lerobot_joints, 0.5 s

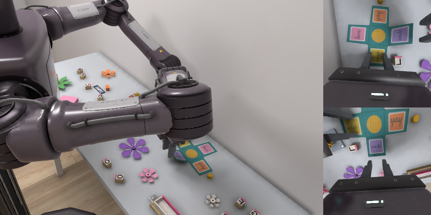R joints 100 14 -114 95 -68 8 161, 455 -30 61, 0 0 -100, 15 -99 0, 30. L joints 95 29 -125 86 -30 18 71, 547 52 17, 7 -48 -87, -99 -15 0, 32. Torso joints 724. Base. Camera 197 -615 733, 28 74 -61, 95 -30 7
{"right_j1.pos": 100.2, "right_j2.pos": 14.4, "right_j3.pos": -113.9, "right_j4.pos": 95.0, "right_j5.pos": -68.1, "right_j6.pos": 8.0, "right_j7.pos": 161.4, "right_grip.pos": 27, "left_j1.pos": 95.0, "left_j2.pos": 29.4, "left_j3.pos": -125.3, "left_j4.pos": 85.7, "left_j5.pos": -29.6, "left_j6.pos": 17.5, "left_j7.pos": 71.0, "left_grip.pos": 29, "t1.pos": 723.7, "forward.pos": 0.0, "left.pos": 0.0, "turn_left.pos": 0.0}

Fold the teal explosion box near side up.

{"right_j1.pos": 99.9, "right_j2.pos": 14.3, "right_j3.pos": -115.1, "right_j4.pos": 95.0, "right_j5.pos": -66.9, "right_j6.pos": 7.7, "right_j7.pos": 161.6, "right_grip.pos": 13, "left_j1.pos": 94.6, "left_j2.pos": 29.2, "left_j3.pos": -125.4, "left_j4.pos": 85.3, "left_j5.pos": -29.5, "left_j6.pos": 17.4, "left_j7.pos": 71.0, "left_grip.pos": 29, "t1.pos": 723.7, "forward.pos": -0.1, "left.pos": -0.1, "turn_left.pos": 0.0}
